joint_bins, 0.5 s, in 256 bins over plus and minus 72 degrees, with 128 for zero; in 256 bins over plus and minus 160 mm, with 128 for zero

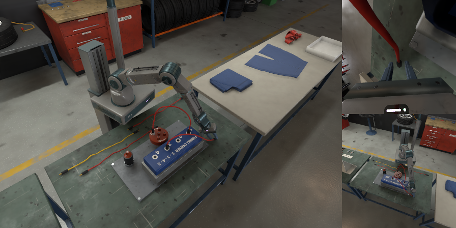R joints -6 60 12 95 26 -7 57, 686 183 36, 50 21 -84, -82 -21 -54, 32. Torso joints 569. Base. Camera 873 -702 1117, -36 60 -71, 84 55 4

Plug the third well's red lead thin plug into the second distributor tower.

127 132 127 124 128 129 128 73 128 128 128 128
